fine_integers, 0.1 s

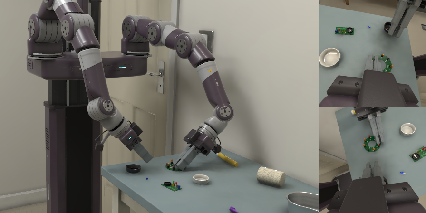R 478 0 43, 15 66 -74, 97 -23 -1, 11. L 536 93 20, -5 -71 -70, -100 6 0, 5. Camera 1624 -692 493, -82 53 -21, 53 85 4
47816,14,4277,-20193,-15904,-7765,1072,53644,9259,1973,16869,-17986,7100,504

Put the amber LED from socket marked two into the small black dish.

47862,4708,4294,-20184,-15888,-7787,1073,53580,9169,1587,16922,-18005,7048,15
